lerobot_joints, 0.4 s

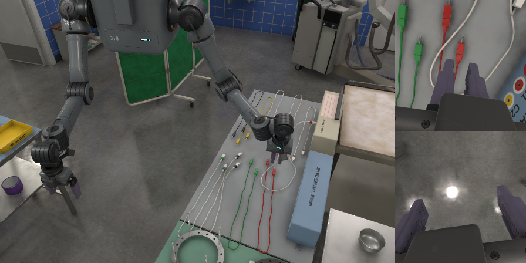R joints 29 -5 -10 67 3 -96 8, 585 -149 101, 0 0 -100, 0 -100 0, 94. L joints -2 23 31 83 57 -109 87, 273 627 88, -14 1 -99, 6 100 1, 18. Torso joints 592. Base. Camera 1197 503 996, -75 -17 -65, -19 98 -3
{"right_j1.pos": 28.5, "right_j2.pos": -4.9, "right_j3.pos": -9.6, "right_j4.pos": 67.1, "right_j5.pos": 3.2, "right_j6.pos": -96.0, "right_j7.pos": 7.6, "right_grip.pos": 100, "left_j1.pos": -1.5, "left_j2.pos": 23.3, "left_j3.pos": 30.6, "left_j4.pos": 83.1, "left_j5.pos": 57.1, "left_j6.pos": -108.9, "left_j7.pos": 86.6, "left_grip.pos": 19, "t1.pos": 591.6, "forward.pos": 0.0, "left.pos": 0.0, "turn_left.pos": 0.0}

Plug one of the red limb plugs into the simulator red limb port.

{"right_j1.pos": 28.5, "right_j2.pos": -4.9, "right_j3.pos": -9.6, "right_j4.pos": 67.1, "right_j5.pos": 3.2, "right_j6.pos": -96.0, "right_j7.pos": 7.6, "right_grip.pos": 100, "left_j1.pos": 1.7, "left_j2.pos": 20.2, "left_j3.pos": 33.1, "left_j4.pos": 78.1, "left_j5.pos": 56.5, "left_j6.pos": -102.9, "left_j7.pos": 83.9, "left_grip.pos": 19, "t1.pos": 591.6, "forward.pos": 0.0, "left.pos": 0.1, "turn_left.pos": 0.0}
